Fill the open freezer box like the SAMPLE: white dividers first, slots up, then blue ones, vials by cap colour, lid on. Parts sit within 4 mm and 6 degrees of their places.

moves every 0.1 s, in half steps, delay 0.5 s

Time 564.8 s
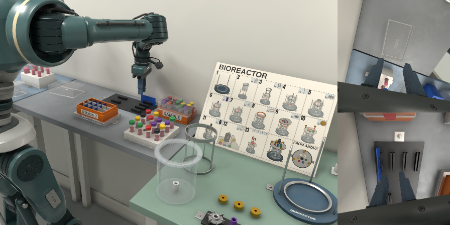C526 R477631560499600499462499407022e485549490 L378601592500600500464500407040e305531579

hold
R502506501500500500488
R503514503
R502528506
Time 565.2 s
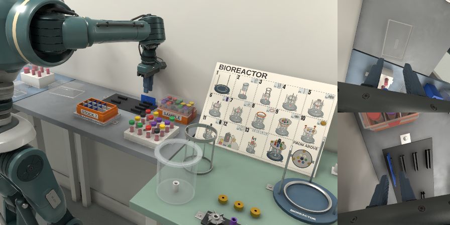C526 R480631562500600500450500414022e484550491 L378601592500600500464500407040e305531579

R501538504
R502540501
R501528504
R502516501
R502508501496500501491
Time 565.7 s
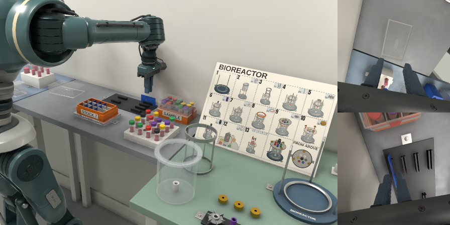C526 R480633563500600500450500413009e484551492 L378601592500600500464500407040e305531579

R502504501
hold
hold
R502502501
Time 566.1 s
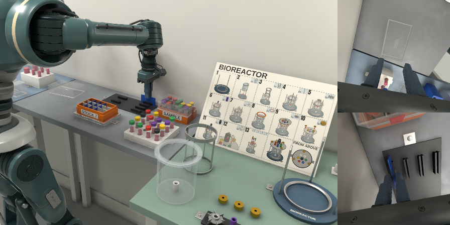C526 R480640563500600502450502413009e483555493 L378601592500600500464500407040e305531579

R502488501
R502470501e501476502
R500438500496496501500
R495414497498492501500
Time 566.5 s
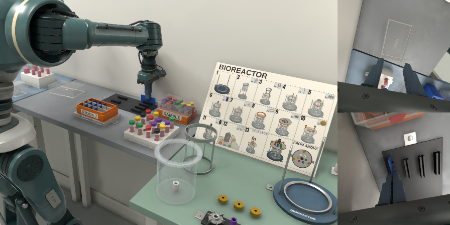C526 R480640563501600501450501413001e482555493 L378601592500600500464500407040e305531579

R480432483498474501500
R463464465498456501500
R448486451498444501500
R441494442498438501500
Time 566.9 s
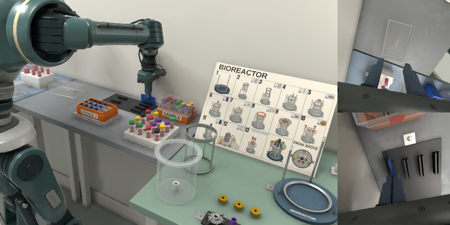C526 R480634563500600501451501413001e483550492 L378601593500600500464500407040e305530579

R437498442498436501500
R437500444500436500500
R437500442500436500500
R437500442500436500500e506488486
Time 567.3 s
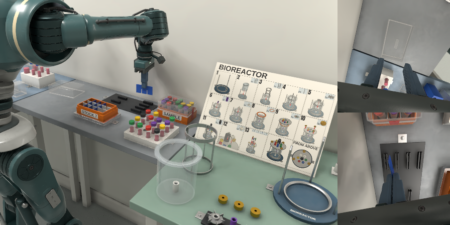C526 R473625557500600501478501403001e488544486 L378601592500600500464500407040e305530579

R437500444498436501500
R439500443498436501500
R439502443500438500500
R442504446500440500500
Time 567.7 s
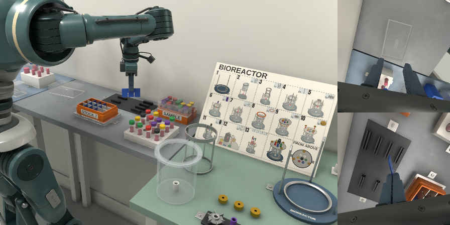C526 R459624544500600500526500404001e491542480 L378601592500600500464500407040e305530579

R454504457498450501500
R468504470499462502500
R483504484501480502500
R494502493500492500500
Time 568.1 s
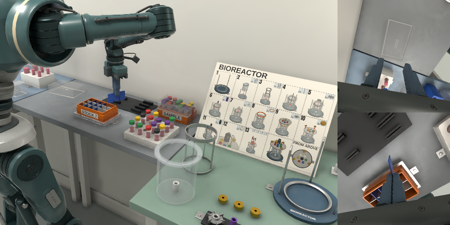C526 R446625532501600501568500427001e492541479 L378601592500600500464500407040e305530579

hold
hold
R500500500498502501500
R500502500
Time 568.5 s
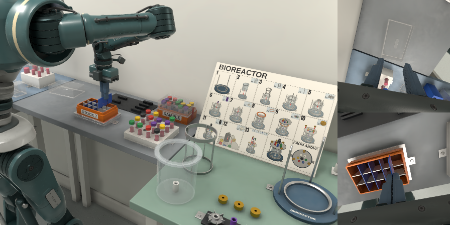C526 R438625525500600500586500450001e491541479 L378601592500600500464500407040e305531579

R500508500
R500514500
R500520500
R500524500e495506510
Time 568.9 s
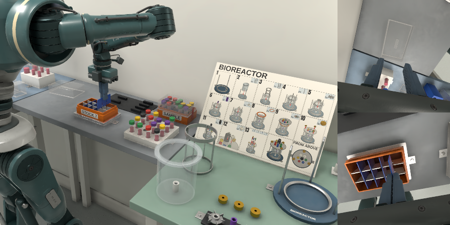C526 R438625524500600500587500450001e491541479 L378601592500600500464500407040e305531579

R500528500
R500528500
R502530499
R502528499
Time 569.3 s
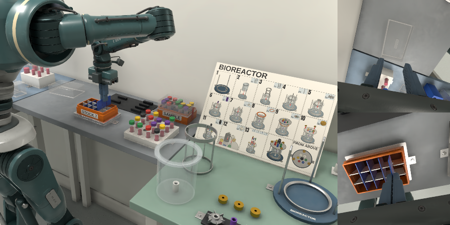C526 R438628524500600499587500450001e491543480 L378601592500600500464500407040e305531579

R500520500
R499512502
R498506501
R500504500
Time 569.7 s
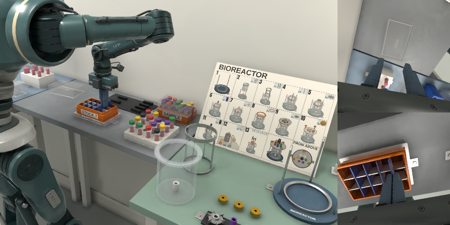C526 R438635524500600499587500450001e490545482 L378601592500600500464500407040e305530579

hold
hold
R500506500
R500508500
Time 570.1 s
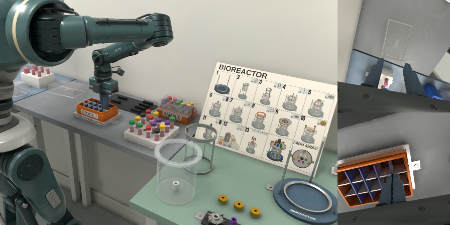C526 R438637525500600499587500450001e490547482 L378601592500600500464500407040e305530579

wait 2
R500506500500500500511
R500500500
R500488500
R501474498500502500500
R510460491500506500500
R525450484500512500514
R554460463500526500500
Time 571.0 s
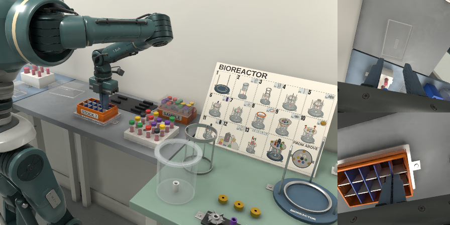C526 R438638525500600499587499450010e490547483 L378601592500600500464500407040e305530579

R582476444500536500500
R597490433500542500500e531492372
R600498430500544500500e520496365
R603500432500544500500e506504367
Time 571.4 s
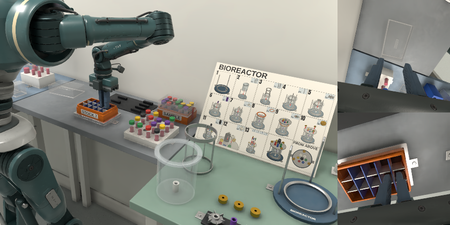C526 R440631523500600499585500448016e492543477 L378601592500600500464500407040e305530579

R605502431500544500500
R601502432500544500500
R594500437499542498500
R572500454499532498500
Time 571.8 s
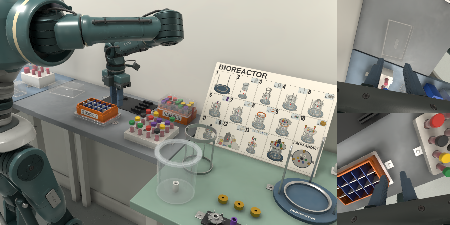C526 R458627511500600500567500426026e498541451 L378601592500600500464500407040e305531579

R547500469499522498500
R523500485499512498500
R509500495
hold
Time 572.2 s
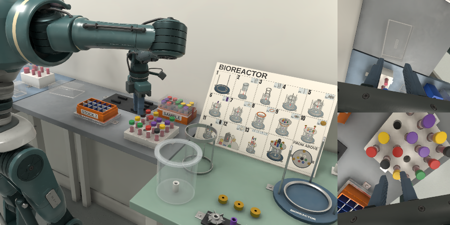C526 R480627496499600500539501408026e495544424 L378601592500600500464500407040e305530579

R500500500498500501500
hold
hold
R501502498
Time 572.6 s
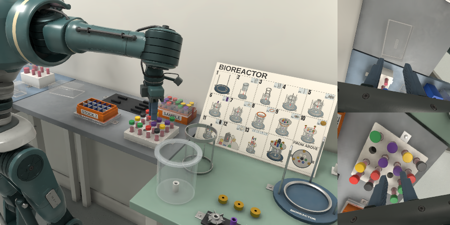C526 R489627490500600501526500403026e493545419 L378601592500600500464500407040e305530579

R502504493
R503516491
R502526493
R501528498
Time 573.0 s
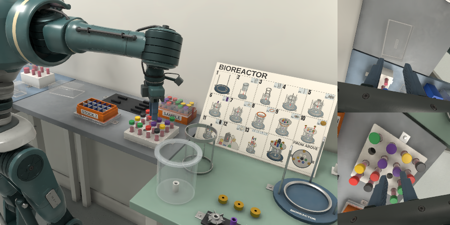C526 R489626490500600500526500403026e493545419 L378601592500600500464500407040e305530579

R500522500502500499489
R500512500
hold
hold
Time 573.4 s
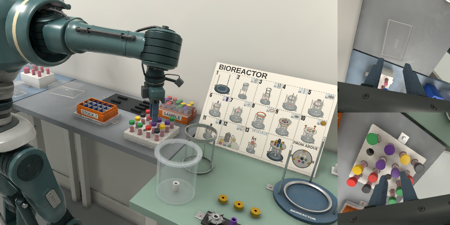C526 R490629488500600499526500403026e493546419 L378601592500600500464500407040e305530579

hold
R500488500
R500470500
R500442500
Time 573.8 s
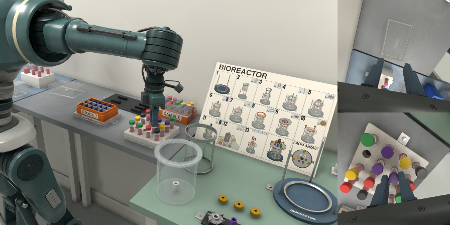C526 R490632488500600500526500403019e493546419 L378601592500600500464500407040e305530579

R496424501
R480430510
R457448523498500501500
R427472541
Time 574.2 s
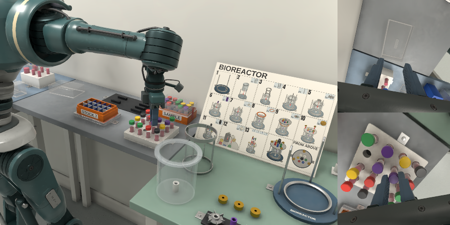C526 R490630488500600500526500403019e493546418 L378601592500600500464500407040e305530579

R403490554
R392498559
R389500562e519476628
R389502560e508478638
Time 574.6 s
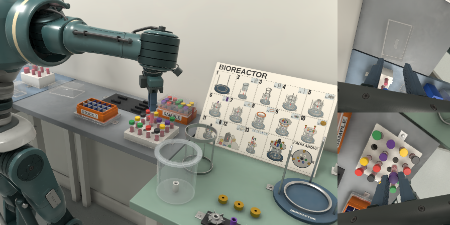C526 R485615491500600500526500403019e493545417 L378601592500600500464500407040e305530579

R391500560e496482639
R391500560
R389500562
R390500564
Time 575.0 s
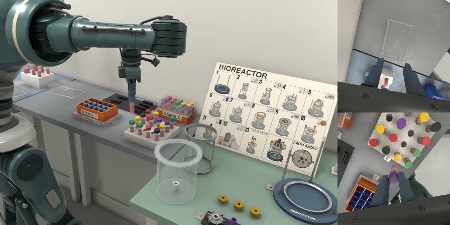C526 R462614504500600500526500403019e498540440 L378601592500600500464500407040e305530579

R395500561
R407500553
R425502543e446500579
R456508526
